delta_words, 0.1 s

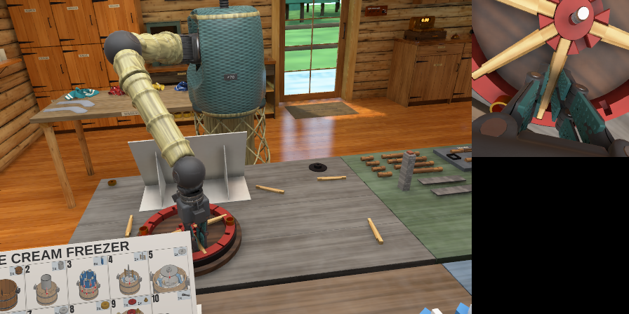R -146 642 790, 0 100 1, 87 0 50, 15. Base. Camera 696, -2 43 90, 100 5 0

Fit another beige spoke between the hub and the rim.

R up 1 tipaway 0 open 15 B500500500
